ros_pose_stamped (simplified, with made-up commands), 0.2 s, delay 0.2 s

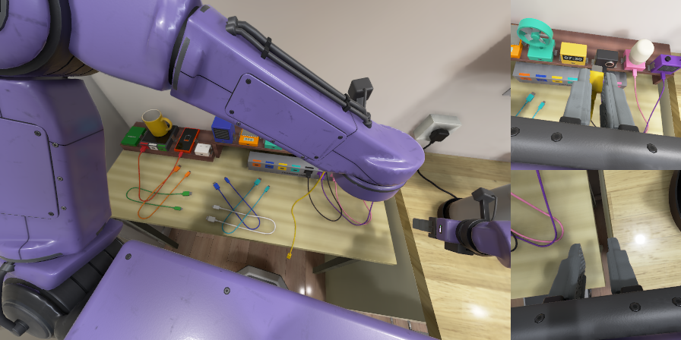R 401 -388 147, 43 5 -90, 12 -99 0, 28. L 445 -71 360, 77 3 -63, 4 -100 0, 16. Base. Head 16 57. Camera 117 19 679, 52 15 -84, 28 -96 0
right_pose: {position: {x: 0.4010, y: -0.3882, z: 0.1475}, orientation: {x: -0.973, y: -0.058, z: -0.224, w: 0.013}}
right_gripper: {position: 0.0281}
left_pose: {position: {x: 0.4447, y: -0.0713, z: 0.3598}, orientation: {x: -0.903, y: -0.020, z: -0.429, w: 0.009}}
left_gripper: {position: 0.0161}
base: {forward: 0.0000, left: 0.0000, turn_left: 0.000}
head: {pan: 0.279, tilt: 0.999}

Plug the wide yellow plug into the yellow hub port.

right_pose: {position: {x: 0.4008, y: -0.3884, z: 0.1475}, orientation: {x: -0.973, y: -0.058, z: -0.224, w: 0.013}}
right_gripper: {position: 0.0286}
left_pose: {position: {x: 0.4312, y: -0.1445, z: 0.4485}, orientation: {x: -0.900, y: 0.015, z: -0.435, w: -0.006}}
left_gripper: {position: 0.0009}
base: {forward: -0.0003, left: 0.0000, turn_left: 0.000}
